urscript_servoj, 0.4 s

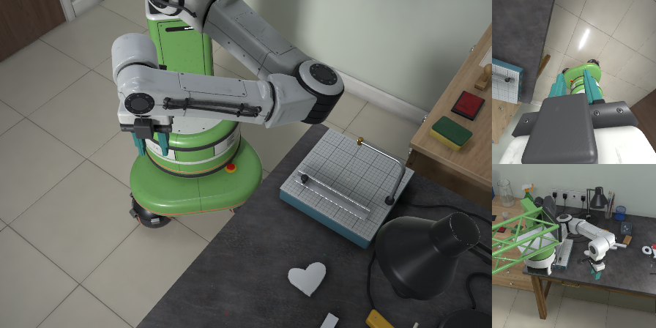R joints -45 76 78 134 -88 -108 -77, 599 -82 275, 0 0 -100, -17 -99 0, 36. Torso joints 458. Camera 1238 -2 1029, -60 10 -79, 16 99 1
servoj([-0.7931, 1.3286, 1.3590, 2.3446, -1.5405, -1.8874, -1.3495])
rq_move(158)
set_torso([0.458])

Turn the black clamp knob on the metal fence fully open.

servoj([-1.0281, 1.4175, 1.4963, 2.3927, -1.5200, -1.7327, -1.1463])
set_torso([0.460])
